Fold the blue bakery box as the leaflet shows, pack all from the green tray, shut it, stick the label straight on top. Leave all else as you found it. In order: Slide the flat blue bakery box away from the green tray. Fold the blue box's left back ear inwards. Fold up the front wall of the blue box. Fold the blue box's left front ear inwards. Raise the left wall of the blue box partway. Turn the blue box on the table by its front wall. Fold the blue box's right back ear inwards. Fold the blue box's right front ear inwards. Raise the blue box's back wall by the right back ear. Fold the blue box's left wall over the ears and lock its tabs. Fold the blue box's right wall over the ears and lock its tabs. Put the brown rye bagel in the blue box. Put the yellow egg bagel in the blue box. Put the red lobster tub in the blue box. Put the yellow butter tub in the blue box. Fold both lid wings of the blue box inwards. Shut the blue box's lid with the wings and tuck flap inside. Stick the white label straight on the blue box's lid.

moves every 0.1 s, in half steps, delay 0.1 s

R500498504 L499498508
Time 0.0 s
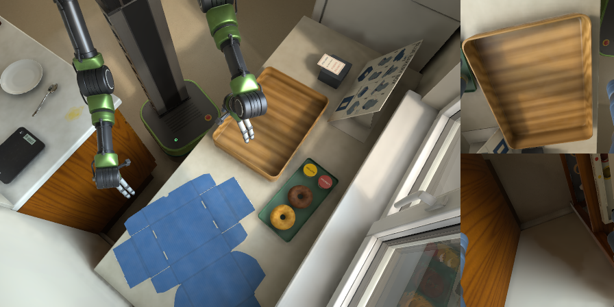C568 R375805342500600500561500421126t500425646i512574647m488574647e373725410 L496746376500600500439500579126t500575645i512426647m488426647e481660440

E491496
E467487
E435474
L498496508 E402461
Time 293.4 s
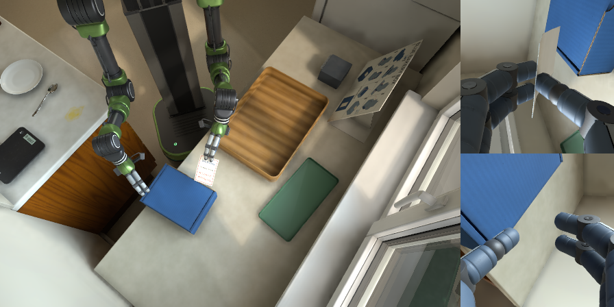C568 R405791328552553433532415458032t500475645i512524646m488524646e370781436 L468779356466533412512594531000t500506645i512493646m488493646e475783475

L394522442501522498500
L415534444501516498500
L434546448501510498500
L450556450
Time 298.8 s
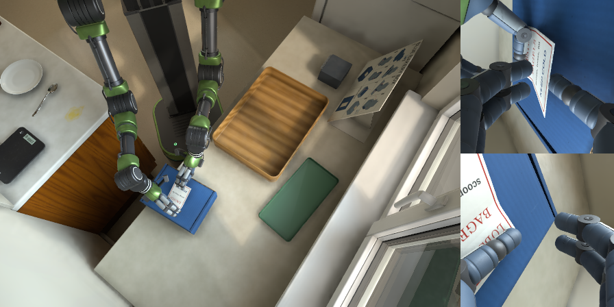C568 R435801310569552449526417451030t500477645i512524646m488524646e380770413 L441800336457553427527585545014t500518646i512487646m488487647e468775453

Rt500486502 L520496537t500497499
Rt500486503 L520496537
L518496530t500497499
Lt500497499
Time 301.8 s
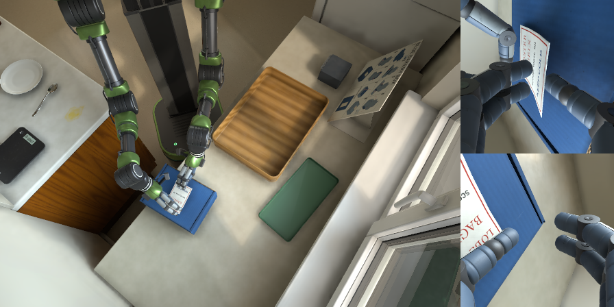C568 R437795310569552449526417451033t500474645i512524646m488524646e381769412 L442800336457553427527585546011t500515646i512487646m488487647e469776453

L498502506500504500500t500499500
R498498503 L497502508500504500500
R498498503 L497502505500504500500
R496498502
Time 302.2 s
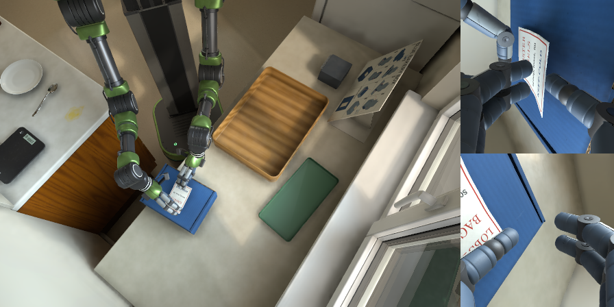C568 R437795311569552449526417451033t500474645i512524646m488524646e381769412 L442800336456553428528585545011t500515646i512487646m488487647e469776453

R498506503
R498522503 L500498503
R500536503
R500544503
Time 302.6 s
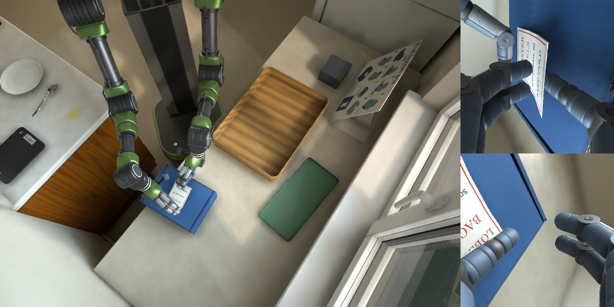C568 R436796311569552449526417451033t500474645i512524646m488524646e380770413 L441801336455553428528585545010t500514646i512487646m488487647e469776453

R500538503
Lt500500499
hold
Rt500495501
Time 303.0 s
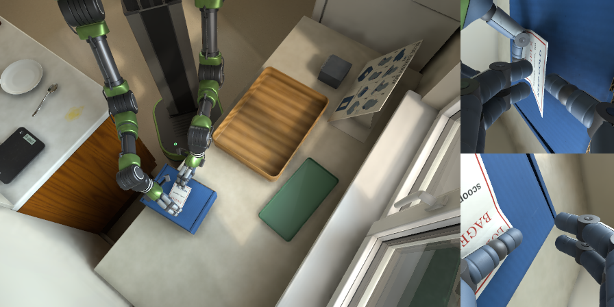C568 R436801311569552449526417451029t500478645i512524646m488524646e380770413 L441800337455553428528585545011t500515646i512487646m488487647e469776453

hold
Rt500493501 Lt500499500
R500496500
R498468499t500491502
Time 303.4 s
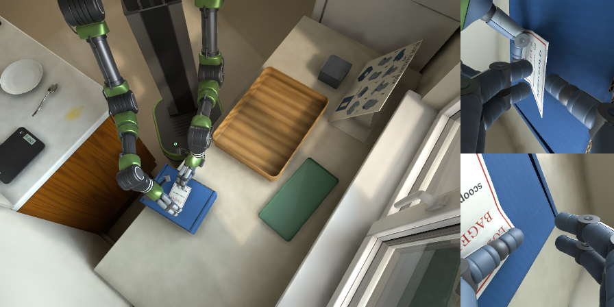C568 R436801311568553449526418450028t500479644i512524646m488524646e380770413 L441801337455553428528585545011t500515645i512487646m488487647e469776453

R505458511t500491502 Lt500499500
R517468534
R521500542t500501500
R515532528t500504499 Lt500501500
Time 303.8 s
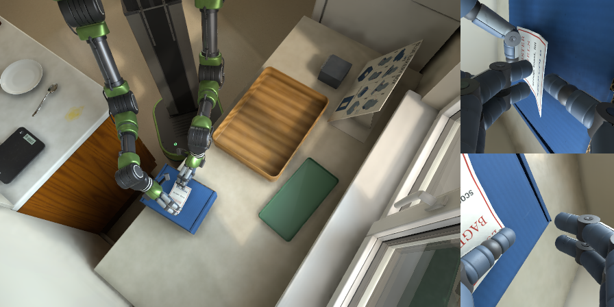C568 R437797312568552449526417450037t500470646i512524646m488524646e381770414 L442801336455553428528585545010t500514645i512487646m488487647e469776453

R506542509
R500532500
hold
Rt500496501
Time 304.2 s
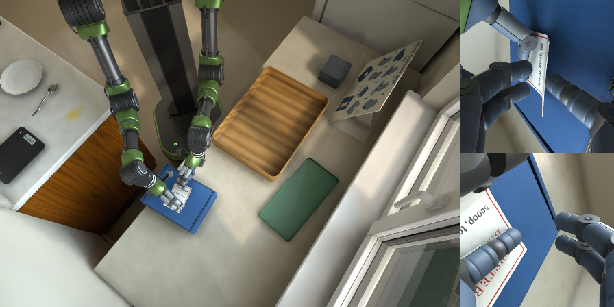C568 R439801315569552449526417450029t500478645i512524646m488524646e381772417 L441801337455553428528585545012t500516646i512487646m488487647e469775453

Rt500495501 Lt500499500
Rt500494501
Rt500493501
Rt500492502
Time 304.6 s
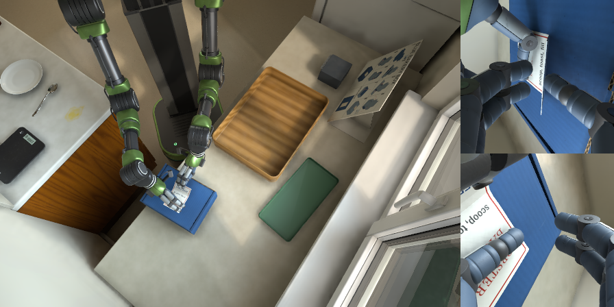C568 R439801315568553449526418450028t500479644i512524646m488524646e381772416 L442800337455553428528585545010t500515645i512487646m488487647e469776453

Rt500491502
Rt500490502
Rt500489502
hold
Rt500488502 L500500503
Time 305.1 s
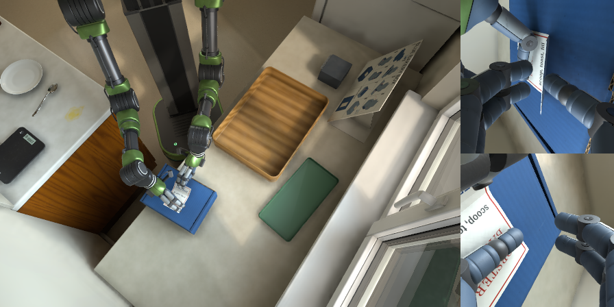C568 R439801315568553449526418450029t500478645i512524646m488524646e381772416 L442800337455553428528585545010t500514645i512487646m488487647e469776453

Rt500487502 L508500516
L516498529i500499500
Rt500486502 L524496542
L530492548t500504500i500496500m500496500
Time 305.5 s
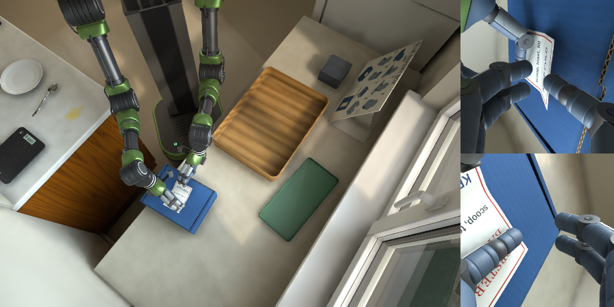C568 R439801315568552449526417450030t500477645i512524646m488524646e381772416 L443800340455553428528585545010t500514645i512487646m488487647e469776454

Rt500485502 L541480556i500496500
R499510502 L556466562499500502500t500504500
R498484499t500485503 L568450566494498505500t500507500i500493500m500493500
R500460500t500484503 L577440565487496508500t500504500i500496500m500496500
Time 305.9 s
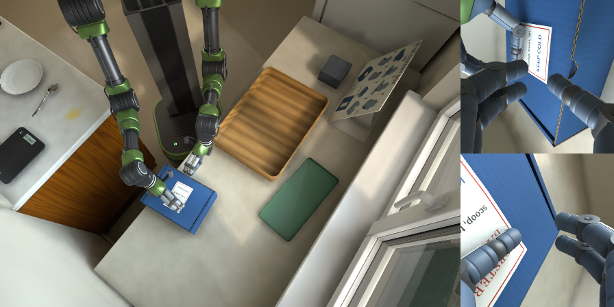C568 R439801315568552449526417450031t500476645i512524646m488524646e381772416 L450796349455553428528585545018t500518645i512483646m488483647e471780462

R511464523 L580432564483496510500t500510500i500490500m500490500
R523486543t500492501 L576432562480496510500
R520520541t500507499 L555450547484496508500
R508542520t500512498 L530472526
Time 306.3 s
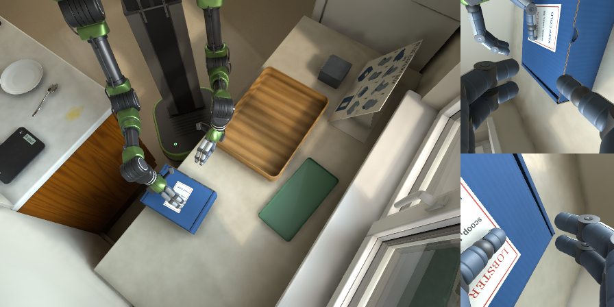C568 R441797318568552449526417450045t500462648i512524646m488524646e381773417 L463786359454543422522590537036t500528646i512474646m488474647e475783472

R500540503t500512498
Rt500507498
R498516496
hold
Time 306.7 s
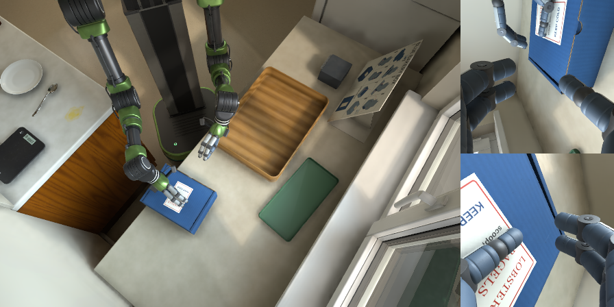C568 R441802320569552449526417450029t500478645i512524646m488524646e381774420 L466783361454540421520591535039t500529646i512473646m488473647e476783475

Rt500497501
Rt500495501
hold
Rt500493501
Rt500492502
L500500500
R498494499t500491502
R497464498t500490502
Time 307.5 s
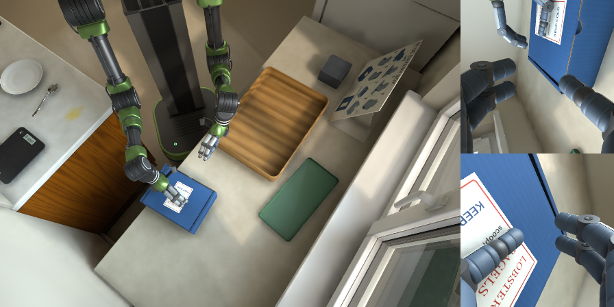C568 R441802319568553449526418450028t500479644i512524646m488524646e381773419 L466784361454540421520591535039t500529646i512472646m488473647e476783475

R503454510t500490502
R519468536
R523502546t500502500
R514536532t500505499
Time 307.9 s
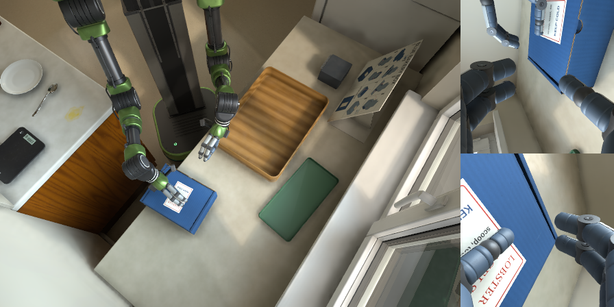C568 R442797320568552449526417450038t500469646i512524646m488524646e381774420 L466784360454541421520591535039t500529646i512472646m488473647e476783475

R503544510
R498534499
hold
hold
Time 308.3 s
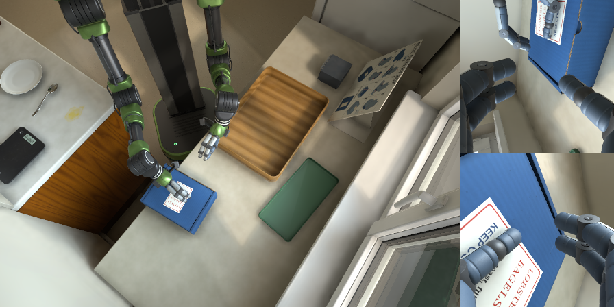C568 R444801324569551449526417451030t500477645i512524646m488524646e381776424 L466784361454540421520591535039t500529646i512472646m488473647e476783475

R498494496t500495501
R496464495
R504452508t500494501
R520466534t500497501
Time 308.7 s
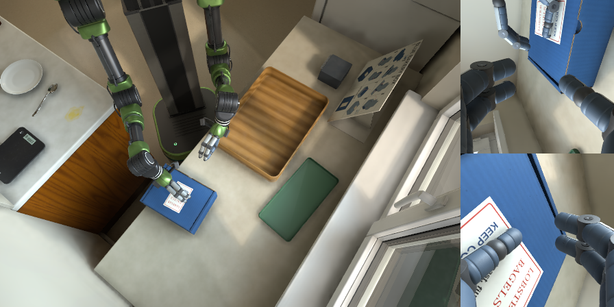C568 R444801324568553449526418450031t500475645i512524646m488524646e381775423 L466784360454541421520591535039t500529646i512472646m488473647e476783475

R523502546t500500501
R515536530t500501500
R503544510
R498534499
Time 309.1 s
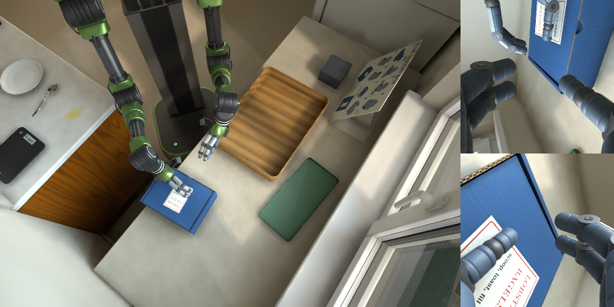C568 R447799329568552449526417451034t500473646i512524646m488524646e382777426 L466784361454541421520591535039t500529646i512472646m488473647e476783475

hold
hold
Rt500495501
Rt500494501
